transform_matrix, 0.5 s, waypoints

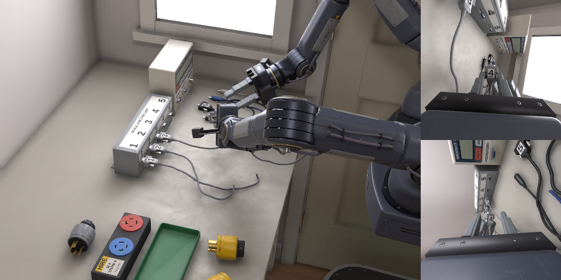R 585 -79 113, 72 56 -41, -31 -27 -91, 44. L 597 1 100, 49 -77 -41, 14 -40 91, 28. Camera 185 1308 1058, 25 -76 -60, -94 -33 3
right matrix: 0.627 -0.309 0.716 0.585 -0.779 -0.274 0.564 -0.079 0.022 -0.911 -0.412 0.113; gripper: 0.044
left matrix: 0.862 0.140 0.487 0.597 0.499 -0.397 -0.770 0.001 0.085 0.907 -0.412 0.100; gripper: 0.028

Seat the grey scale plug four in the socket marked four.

right matrix: 0.791 -0.292 0.538 0.601 -0.531 -0.763 0.367 -0.119 0.304 -0.576 -0.759 0.102
left matrix: 0.842 0.084 0.534 0.637 0.361 -0.822 -0.440 0.001 0.402 0.563 -0.722 0.083; gripper: 0.017
